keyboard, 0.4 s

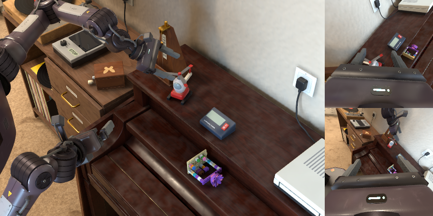R -225 934 879, 17 44 88, 91 -42 4, 110. L -1 1018 1254, 84 55 3, -21 37 -90, 75. Camera 2141, -3 69 72, 100 4 0

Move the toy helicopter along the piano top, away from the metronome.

L> a60 f13 s3 k7 q8 l11
